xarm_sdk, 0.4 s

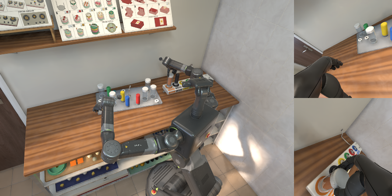R 586 -504 1019, 0 0 -100, -7 -100 0, 51, tips 15 12 124, 24 78 125, 6 78 125, -10 43 56, -22 42 51. L 510 340 1108, 0 0 -100, -100 0 0, 96, tips 15 12 123, 21 -106 124, 4 -106 125, -13 -107 122, -28 -104 102. Base. Camera -293 749 2064, 51 -53 -68, -70 -72 4
right.set_servo_cartesian([585.9, -504.5, 1018.8, 180.0, -0.2, -4.0])
right.set_gripper_position(450)
right.move_thumb(14.5, 11.9, 124.3)
right.move_index(23.7, 78.0, 125.4)
right.move_middle(6.1, 77.6, 125.3)
right.move_ring(-9.9, 42.7, 56.1)
right.move_little(-22.0, 42.3, 50.8)
left.set_servo_cartesian([510.4, 340.3, 1108.4, 179.9, 0.0, -90.0])
left.set_gripper_position(850)
left.move_thumb(15.1, 12.0, 123.1)
left.move_index(21.1, -105.7, 124.2)
left.move_middle(4.0, -106.2, 125.3)
left.move_ring(-12.5, -106.9, 121.5)
left.move_little(-28.1, -104.4, 102.2)
base.move(0.0, 0.0, 0.0)

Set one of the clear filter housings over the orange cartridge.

right.set_servo_cartesian([585.1, -502.7, 1016.6, 179.9, 0.2, -19.1])
right.set_gripper_position(315)
right.move_thumb(17.1, 29.5, 122.3)
right.move_index(22.1, 67.3, 123.8)
right.move_middle(6.3, 69.2, 123.9)
right.move_ring(-10.0, 42.6, 56.0)
right.move_little(-21.6, 42.3, 50.7)
left.set_servo_cartesian([510.9, 340.3, 1108.4, 179.9, 0.1, -90.0])
